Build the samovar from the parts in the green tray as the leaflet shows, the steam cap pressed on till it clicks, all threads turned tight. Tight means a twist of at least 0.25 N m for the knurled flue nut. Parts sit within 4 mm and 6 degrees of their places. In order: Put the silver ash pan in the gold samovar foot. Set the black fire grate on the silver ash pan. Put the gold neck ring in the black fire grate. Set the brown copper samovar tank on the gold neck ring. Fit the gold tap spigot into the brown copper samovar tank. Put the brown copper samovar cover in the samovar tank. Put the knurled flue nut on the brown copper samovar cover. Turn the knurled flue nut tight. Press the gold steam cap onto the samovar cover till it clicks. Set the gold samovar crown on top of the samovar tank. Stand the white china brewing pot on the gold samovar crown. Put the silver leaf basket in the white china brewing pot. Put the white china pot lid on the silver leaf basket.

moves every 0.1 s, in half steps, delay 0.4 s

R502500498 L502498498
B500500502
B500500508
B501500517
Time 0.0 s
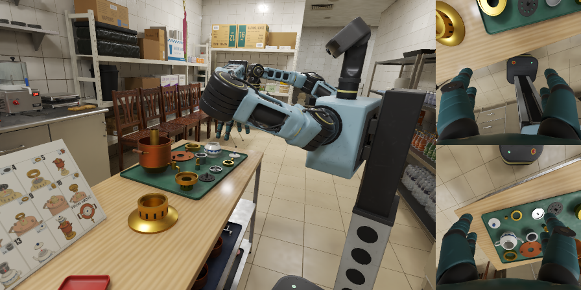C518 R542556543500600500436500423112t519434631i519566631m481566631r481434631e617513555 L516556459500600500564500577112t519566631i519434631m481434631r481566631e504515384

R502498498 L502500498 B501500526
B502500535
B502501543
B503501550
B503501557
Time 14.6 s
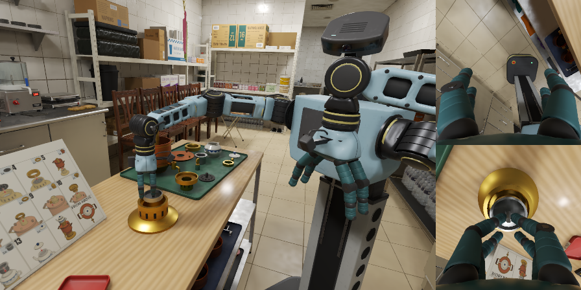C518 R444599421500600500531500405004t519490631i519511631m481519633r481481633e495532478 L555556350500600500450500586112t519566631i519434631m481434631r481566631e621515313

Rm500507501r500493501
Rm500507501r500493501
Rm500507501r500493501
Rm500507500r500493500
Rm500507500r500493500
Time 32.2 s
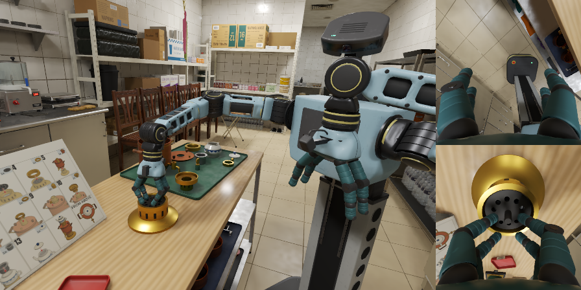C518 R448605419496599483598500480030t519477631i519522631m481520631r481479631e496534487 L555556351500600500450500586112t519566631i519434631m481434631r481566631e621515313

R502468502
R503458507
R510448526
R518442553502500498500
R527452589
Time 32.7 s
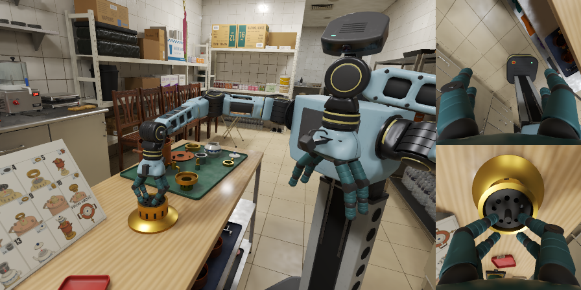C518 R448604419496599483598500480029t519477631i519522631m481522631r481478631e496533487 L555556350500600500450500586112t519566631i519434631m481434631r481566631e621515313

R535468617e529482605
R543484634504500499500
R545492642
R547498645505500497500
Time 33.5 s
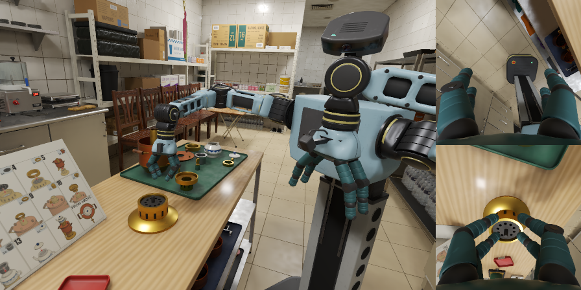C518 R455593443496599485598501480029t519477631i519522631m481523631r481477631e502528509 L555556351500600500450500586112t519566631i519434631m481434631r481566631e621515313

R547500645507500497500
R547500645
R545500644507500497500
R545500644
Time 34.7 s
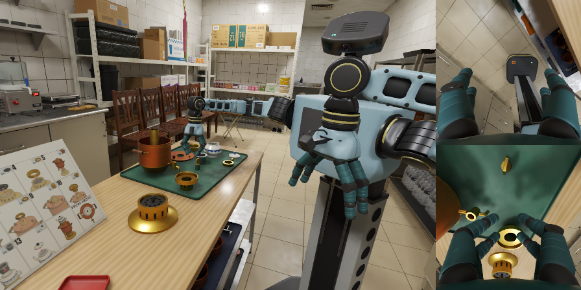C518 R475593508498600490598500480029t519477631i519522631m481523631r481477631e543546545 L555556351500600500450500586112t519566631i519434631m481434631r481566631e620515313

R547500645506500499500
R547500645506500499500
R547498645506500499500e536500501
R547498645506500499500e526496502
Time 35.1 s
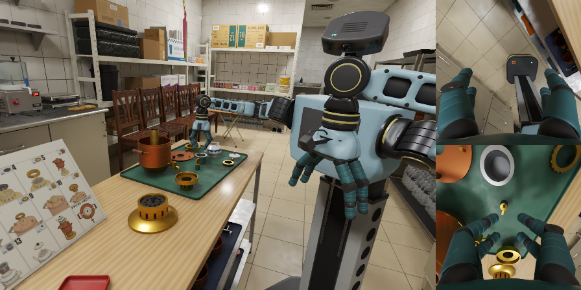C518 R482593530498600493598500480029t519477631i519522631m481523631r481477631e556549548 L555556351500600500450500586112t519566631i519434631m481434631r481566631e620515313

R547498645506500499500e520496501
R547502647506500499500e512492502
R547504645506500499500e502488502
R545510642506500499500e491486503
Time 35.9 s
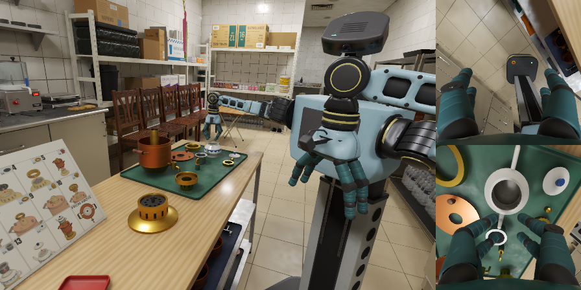C518 R495594574499600496598500480029t519477631i519522631m481523631r481477631e566549548 L555556351500600500450500586112t519566631i519434631m481434631r481566631e620515313

R521514562
R515508537
hold
hold
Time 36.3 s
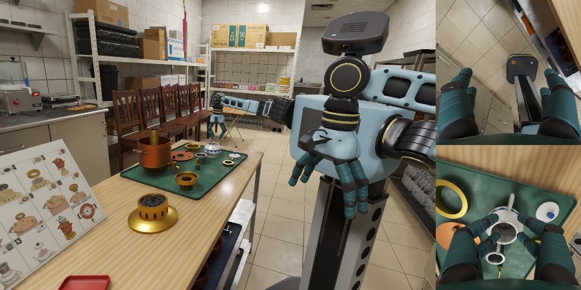C518 R501598593500600498598500480029t519477631i519522631m481523631r481477631e563547548 L555556351500600500450500586112t519566631i519434631m481434631r481566631e620515313

R504500503
hold
hold
B499499501
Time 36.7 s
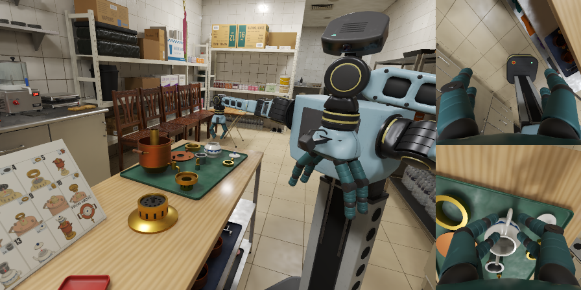C518 R503599599500600499598500480029t519477631i519522631m481523631r481477631e560547548 L555556351500600500450500586112t519566631i519434631m481434631r481566631e620515313

B495493509
B487482524
B479469540
B472458552
B468452559
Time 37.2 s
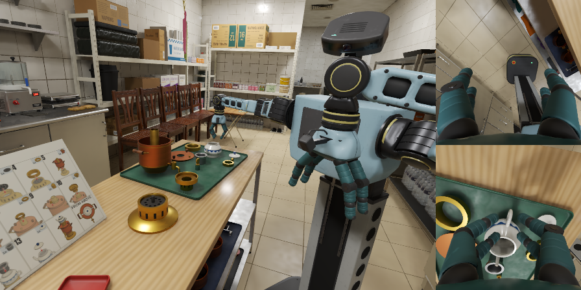C518 R502599599500600500598500480029t519477631i519522631m481523631r481477631e560547548 L555556351500600500450500586112t519566631i519434631m481434631r481566631e620515313

B468452560
B471456556
B476464546
B483476531
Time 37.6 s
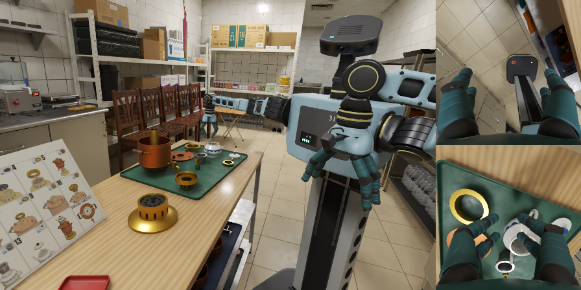C518 R485599602500600500600500492029t519477631i519522631m481523631r481477631e550547557 L568556361500600500439500580112t519566631i519434631m481434631r481566631e634515329

B492490514
hold
hold
hold
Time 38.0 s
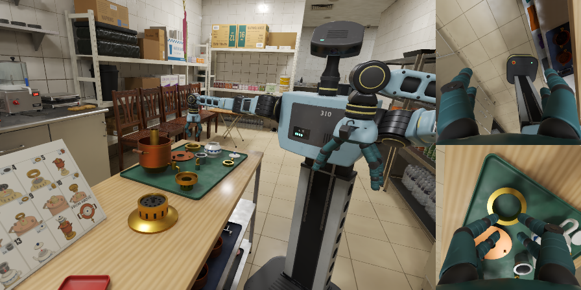C518 R462600603500600500600500507029t519477631i519522631m481523631r481477631e532547568 L580556378500600500428500570112t519566631i519434631m481434631r481566631e652515356

hold
hold
hold
hold
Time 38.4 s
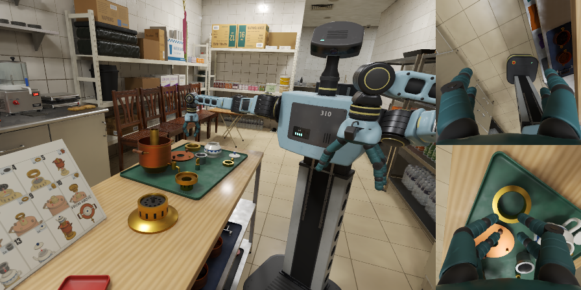C518 R461599601500600500600500509029t519477631i519522631m481523631r481477631e530547569 L581556377500600501427500569112t519566631i519434631m481434631r481566631e655515360

hold
R507508505t500488500i500513500m500512500r500488500
R512522514t500476500i500524500m500524500r500476500
R515544518t500466500i500534500m500534500r500466500
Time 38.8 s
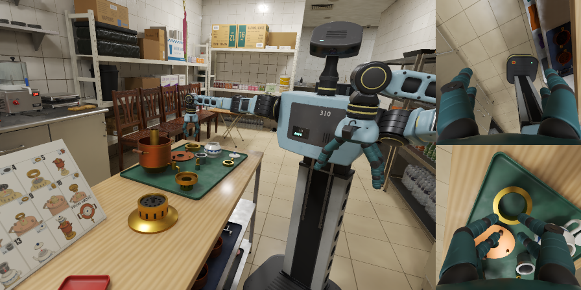C518 R461600602500600500600500509029t519477631i519522631m481523631r481477631e530547569 L581556378500600500427500569112t519566631i519434631m481434631r481566631e654515360

R515562518t500471500i500531500m500531500r500469500
R512572512i500521499r500479499
R509572509
R505562505 L502500500
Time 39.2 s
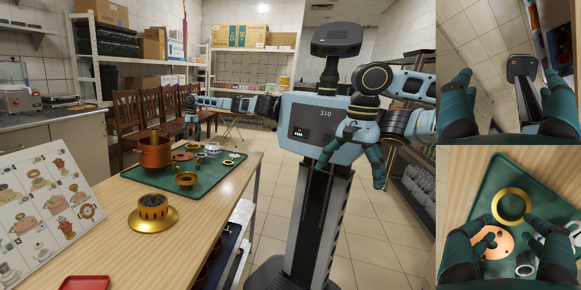C518 R462601603501600500600499509060t519461631i519537632m481537631r481463632e530547569 L581556378500600500427500569112t519566631i519434631m481434631r481566631e654515360

R504552503t500499500
R502538500
R502528500e497518493
R502516498
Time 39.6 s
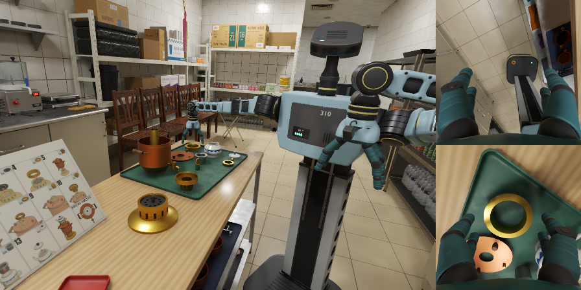C518 R463612605501600500600499509109t519437631i519562631m481562631r481438631e530550568 L581556378500600500427500569112t519566631i519434631m481434631r481566631e654515360

hold
hold
hold
R502498500
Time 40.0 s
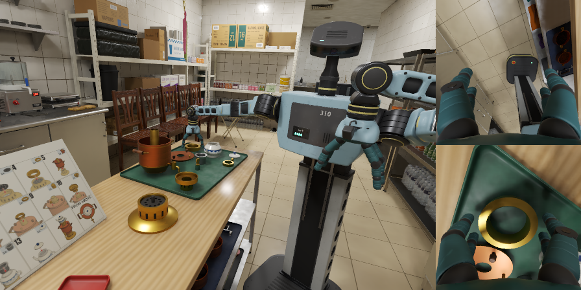C518 R463618605500600500600500509110t519437631i519563631m481563631r481437631e529552567 L581556378500600500427500569112t519566631i519434631m481434631r481566631e654515360

hold
Rt500506500i500494500m500494500r500506500
Rt500512500i500488500m500488500r500512500
Rt500511500r500512500
Rt500502501i500497501m500497501r500504501
Rt500508501i500486502m500487502r500513502
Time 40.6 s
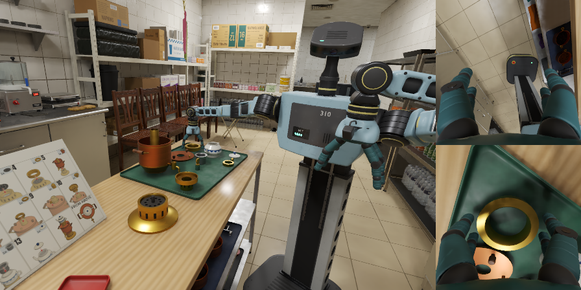C518 R463619605500600500600500509110t519437631i519563631m481563631r481437631e529553567 L581556378500600500427500569112t519566631i519434631m481434631r481566631e654515360

Rt500517501i500471501m500472501r500527501
Rt500523500i500463498m500464498r500536498
R502488500
R502474498r500535498
R501450490
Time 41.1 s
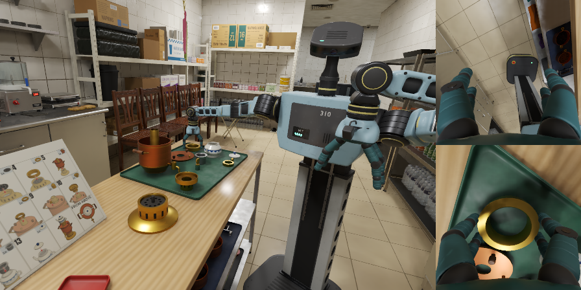C518 R463619605500600500600500509090t519447632i519553632m481552632r481448632e529553567 L581556378500600500427500569112t519566631i519434631m481434631r481566631e654515360

R501428478500500502500
R500408458
R499396437e530478515
R495396412
R495400396
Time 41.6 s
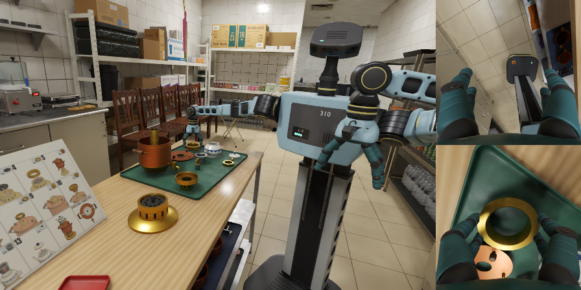C518 R463616605500600500600500509087t519449632i519552632m481551632r481449632e530552568 L581556378500600500427500569112t519566631i519434631m481434631r481566631e654515360

R493406384
R494408380e505470505
R494410378e499454504
R494412376e491442503
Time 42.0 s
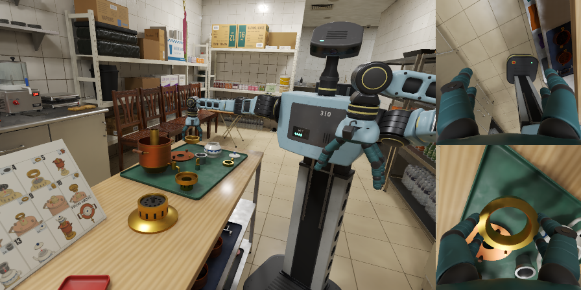C518 R462602597499600500600501509087t519449632i519552632m481551632r481449632e535549570 L581556378500600500427500569112t519566631i519434631m481434631r481566631e654515360

R495418372e484428500 Le502500500
R494424368e477434494
R492436363e465446489
R493446357e462458486
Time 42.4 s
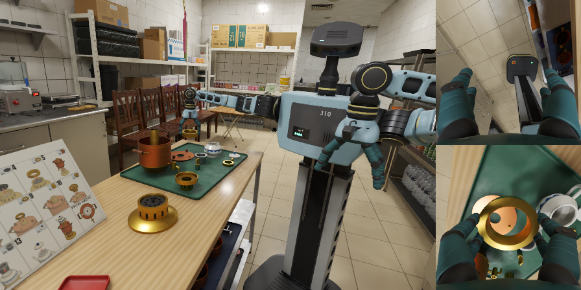C518 R461588579499600501600501508087t519449632i519552632m481551632r481449632e537544571 L581556378500600500427500569112t519566631i519434631m481434631r481566631e654515360

R493454355e448470480
R494456353
R494458353
R492458353
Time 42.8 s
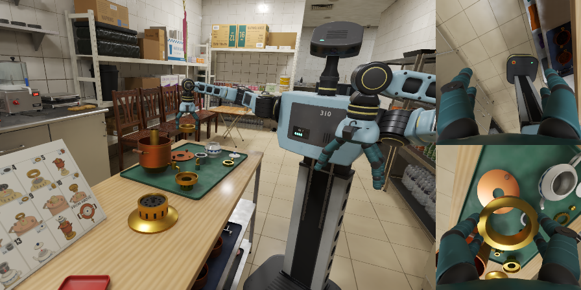C518 R459576560499600501600501508087t519449632i519552632m481551632r481449632e534534571 L581556378500600500427500569112t519566631i519434631m481434631r481566631e654515360

R492460353
R491464355
R493484355
R493508355
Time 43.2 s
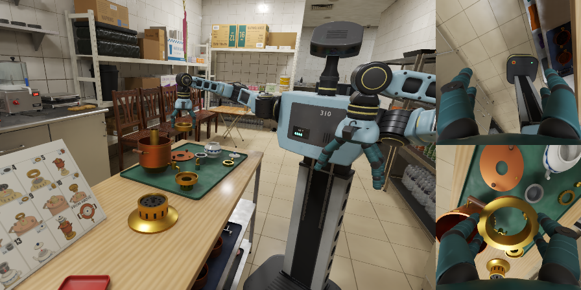C518 R457569538500600501600500509087t519449632i519552632m481551632r481449632e526531568 L581556378500600500427500569112t519566631i519434631m481434631r481566631e654515360

R493526355
R493536355
R493538355
R493538355
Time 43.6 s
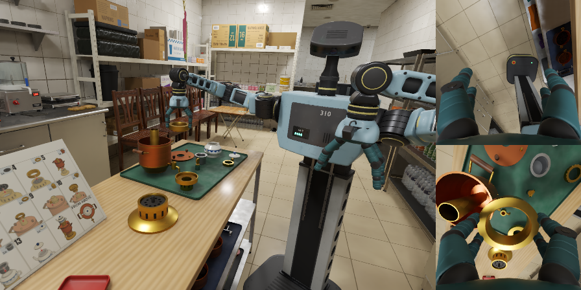C518 R455564515500600501600500509087t519449632i519552632m481551632r481449632e513531561 L581556378500600500427500569112t519566631i519434631m481434631r481566631e654515360

R493538355
R493540355e439522396 Le500500500
R493540355
R491538355
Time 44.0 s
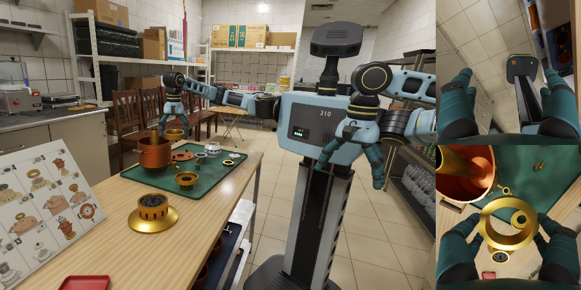C518 R454569493500600501600500509087t519449632i519552632m481551632r481449632e501534550 L581556378500600500427500569112t519566631i519434631m481434631r481566631e654515360

R491538355i501465498m501467498r501534498
R491538355
R491540355i501465498m501467498r501534498
R491540357i501465498m501467498r501534498
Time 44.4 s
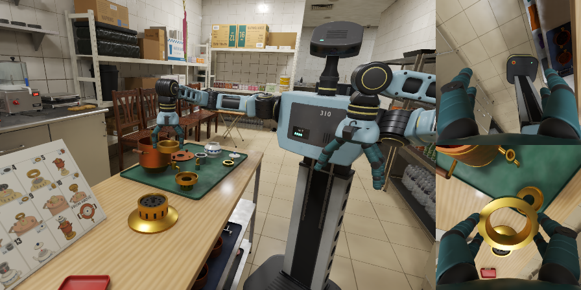C518 R452575471501600501600499509087t519449632i519552632m481551632r481449632e491538534 L581556378500600500427500569112t519566631i519434631m481434631r481566631e654515360

R492544363i501465498m501467498r501534498
R493546374i501465498m501467498r501534498
R495552398i501465498m501467498r501534498
R497556427i502465498m502467498r502534498
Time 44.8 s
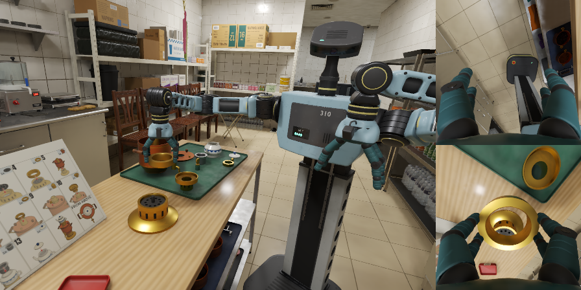C518 R450582449501600501600499509087t519449632i519552632m481551632r481449632e485541515 L581556378500600500427500569112t519566631i519434631m481434631r481566631e654514360

R498550457t498521501i502465498m502467498r502534498
R499538482i502465498m502467498r502534498
R499522496i502465498m502467498r502534498
Ri502465498m502467498r502534498
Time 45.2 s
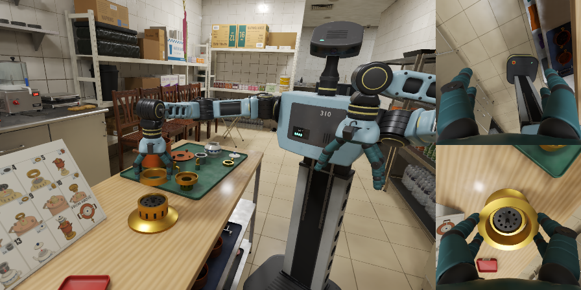C518 R448589428501600501600499509087t519449632i519552632m481551632r481449632e485543495 L581556378500600500427500569112t519566631i519434631m481434631r481566631e654514360

Ri502465498m502467498r502534498
Ri502465498m502467498r502534498
Ri502465498m502467498r502534498
Ri502465498m502467498r502534498
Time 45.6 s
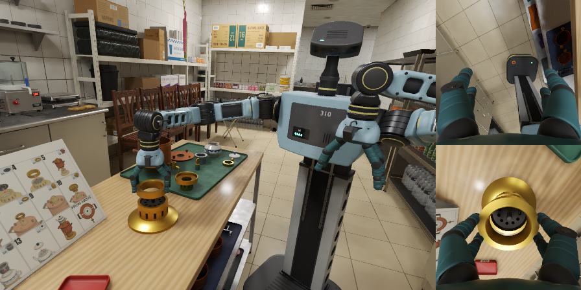C518 R448596423500600501600500509088t519448632i519552632m481551632r481449632e487545489 L581556378500600500427500569112t519566631i519434631m481434631r481566631e654514360

R502498502i502465498m502467498r502534498
R504506501i502465498m502467498r502534498
R506514501498500500500i502465498m502467498r502534498
R506524501i502465498m502467498r502534498
R506526501i502465498m502467498r502534498
R504526503i502465498m502467498r502534498
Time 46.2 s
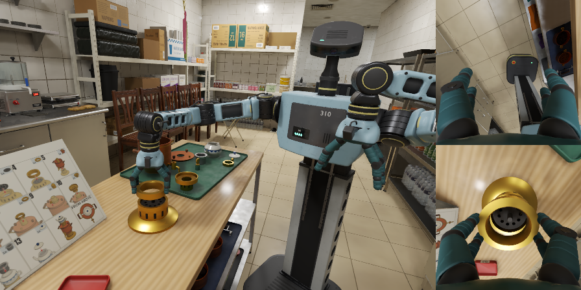C518 R448597423500600500600500509088t519448632i519552632m481551632r481449632e487546489 L581556378500600500427500569112t519566631i519434631m481434631r481566631e654515360

R504524503i502465498m502467498r502534498
R502520502t499522500i502465498m502467498r502534498
R502516500500500500500i502465498m502467498r502534498
Ri502465498m502467498r502534498
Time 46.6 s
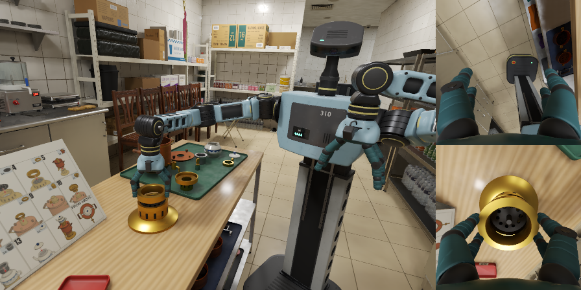C518 R448600423500600500600500509088t519448632i519552632m481551632r481449632e487547490 L581556378500600500427500569112t519566631i519434631m481434631r481566631e654515360

Ri502465498m502467498r502534498
Ri502465498m502467498r502534498
Ri502465498m502467498r502534498
Ri502465498m502467498r502534498
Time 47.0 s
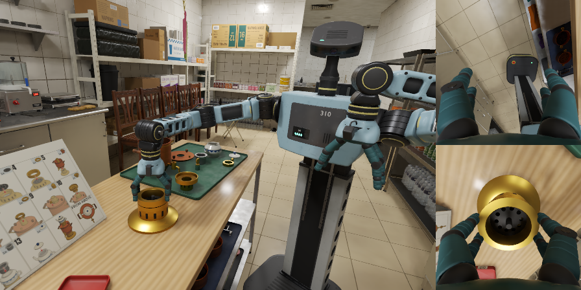C518 R449604423500600500600500509087t519449632i519552632m481551632r481449632e487548490 L581556378500600500427500569112t519566631i519434631m481434631r481566631e654515360

Ri502465498m502467498r502534498
R502500502t499516501i501474500m501475500r501526500
Rt500505501i500491501m501492501r500509501
Rt500499500i500501500m500501500r500499500
Rt500497500i500503500m500503500r500497500
Rt500495500i500505500m500505500r500495500
Rt500490500i500509500m500510500r500490500
Rm500509499r500491499
Rt499495499i500505499m500506499r500494499
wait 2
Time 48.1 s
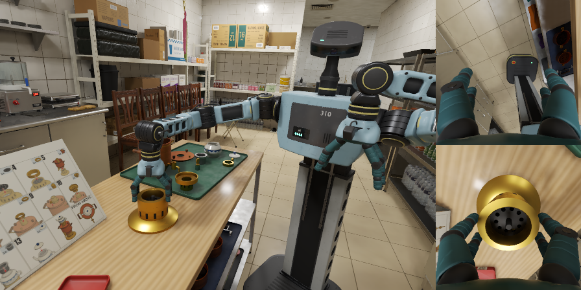C518 R449604423500600500600500509095t519445632i519556632m481554632r481445632e487549489 L581556378500600500427500569112t519566631i519434631m481434631r481566631e654515360

R502496502 L502496500
R502488502e501486494 L502488502e496492497
R502474502e501474494 L502476502e496478497
R502460500e501458494 L502460502e498462500
R504446501e501450494 L502446502e498450500
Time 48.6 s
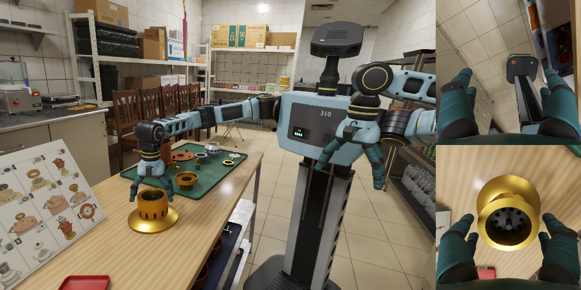C518 R449604423500600500600500509110t518437631i519563631m481563631r481437631e487549489 L581556378500600500427500569112t519566631i519434631m481434631r481566631e654515360

R504432503e501440496 L502432500e496442501
R502428502e501436496 L502430500e496438499
R502428502e501434494 L502430502e496436499
R502434502e501436494 L502434502e498436500
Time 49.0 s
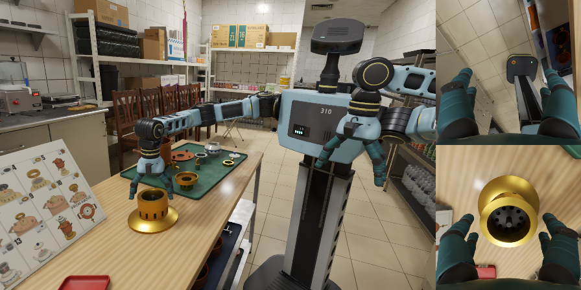C518 R448601423500600500600500509111t518437631i519563631m481563631r481437631e487546490 L581553378500600500427500569112t519566631i519434631m481434631r481566631e654512360

R502436500e501438494 L502436502e498438500
R502442502e501442494 L502442502e498440500
R502438502e501440494 L502438502e498440500
R504438503e501440494 L502438502e498440500
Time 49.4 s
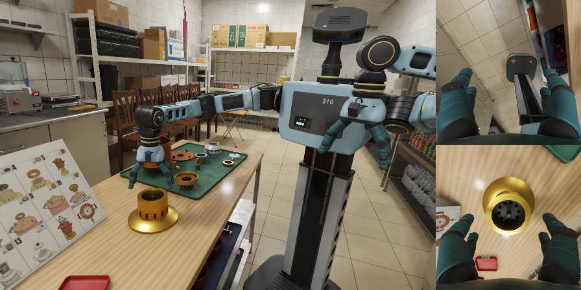C518 R449591423500600500600500509111t518437631i519563631m481563631r481437631e487536490 L581543378500600500427500569112t519566631i519434631m481434631r481566631e654503360

R504438503e501440494 L502438502e498440500
R504440503e501440494 L502440502e498440500
R502440502e501440494 L502440502e498440500
R502440502e501442494 L502442500e498442500
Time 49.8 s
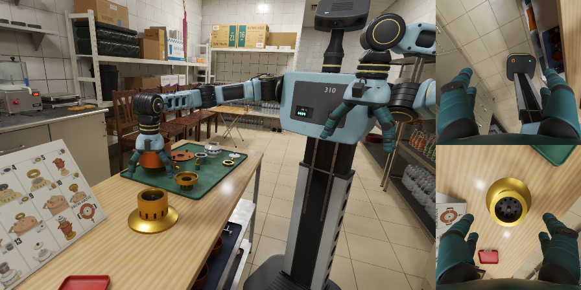C518 R448582423500600500600500509111t518437631i519563631m481563631r481437631e487527490 L581533378500600500427500569112t519566631i519434631m481434631r481566631e654493360

R502442502e501444494 L502444500e498444500
R502444502e501446494 L502446500e498446500
R502446502e501446494 L502446502e498446500
R502452502e503448492 L502452502e498448498
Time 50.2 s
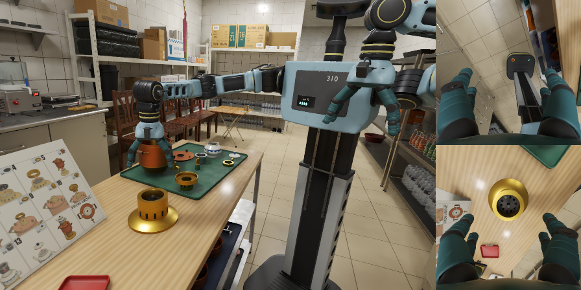C518 R449572423500600500600500509111t518437631i519563631m481563631r481437631e487518490 L581524378500600500427500569112t519566631i519434631m481434631r481566631e654484361

R502462502e503456492 L504464503e498454498
L504478503
hold
hold
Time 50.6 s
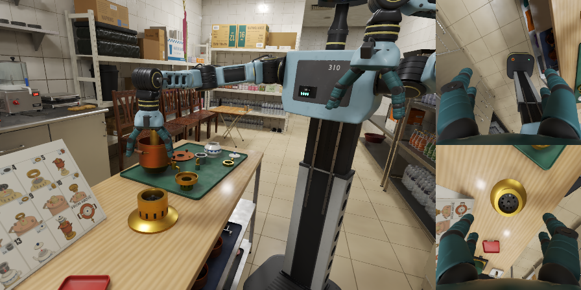C518 R449564423500600500600500509111t518437631i519563631m481563631r481437631e487509490 L581516378500600500427500569112t519566631i519434631m481434631r481566631e654475361

hold
hold
R500494514500498500500t500512500i500488500m500489500r500512500
R495490532500496500500
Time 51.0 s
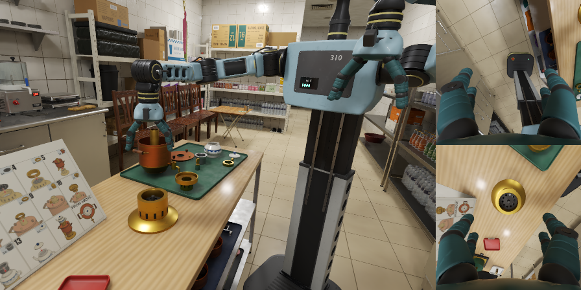C518 R449559423500600500600500509111t518437631i519563631m481563631r481437631e487504490 L581511378500600500427500569112t519566631i519434631m481434631r481566631e654470360

R490484555500492500500t500512500i500488500m500489500r500511500 L502498502
R484480579500488500500t500512500i500489500m500490500r500510500
R479478602500486500500t500512500i500489500m500490500r500511500
R474480621500482500500t500510500i500489500m500490500r500511500
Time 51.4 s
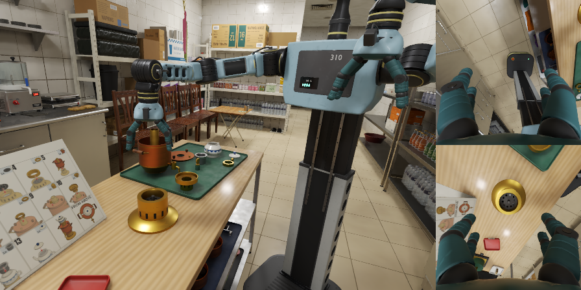C518 R448559423500600500600500509099t518443631i519558631m481558632r481442632e487504490 L581511378500600500427500569112t519566631i519434631m481434631r481566631e654470360

R472484635500480498500t500505500i500496500m500491500r500509500
R470490643500480498500i500496500m500497500r500504500
R470496645502480498500t500501500i500497500m500496500r500503500
R468500645502480500500t500505499i500492499m500494499r500506499
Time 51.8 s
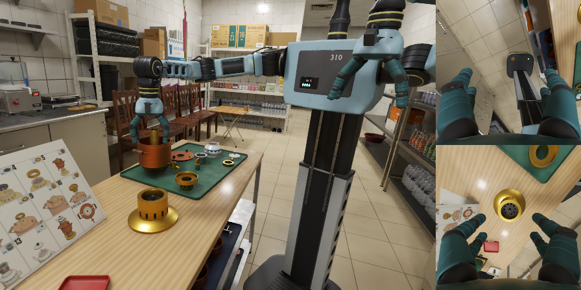C518 R446556435500600500599500515071t518458631i519545631m481546632r481455632e485503500 L581511378500600500427500569112t519566631i519434631m481434631r481566631e654470360

R468504645502478500500t500501500i500498500m500498500r500501500
R468504645500478500500
R470504645500478500500m500501500r500498500
R468502645502480500500
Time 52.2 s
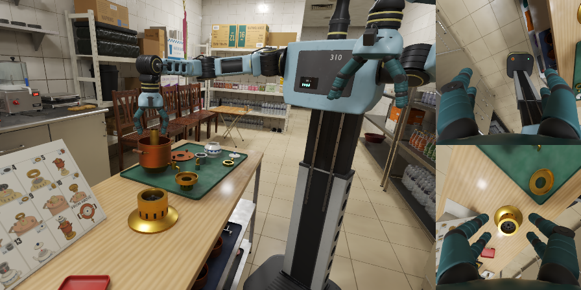C518 R441555456500600499597500526062t518461631i519539631m481540632r481461632e486501517 L581511378500600500427500569112t519566631i519434631m481434631r481566631e654470360

R468506645502480500500
R468508645502480500500
R471516641502480500500
R471522637502480500500
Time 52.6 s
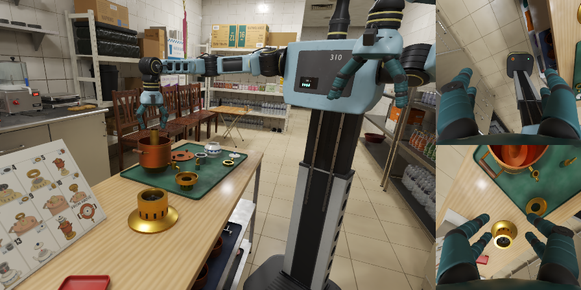C518 R436556479500600499593500537059t518462631i519538631m481538631r481462631e490498531 L581511378500600500427500569112t519566631i519434631m481434631r481566631e654470360

R475526624500482500500
R478524606500484500500
R484520582
R489516559502492502500
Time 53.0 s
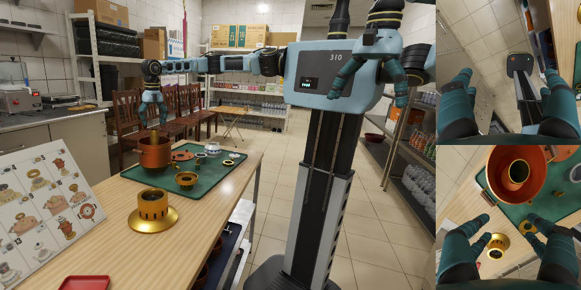C518 R431558500500600500588500547060t518462631i519538631m481538631r481462631e495495541 L581511378500600500427500569112t519566631i519434631m481434631r481566631e654470360

R494510538
hold
hold
hold
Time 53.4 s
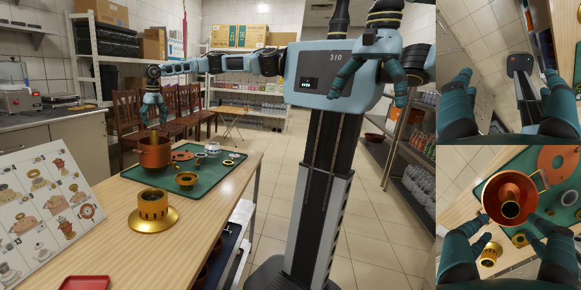C518 R427562517501600499584499553060t518462631i519538631m481538631r481462631e497494545 L581511378500600500427500569112t519566631i519434631m481434631r481566631e654470360

hold
hold
hold
hold
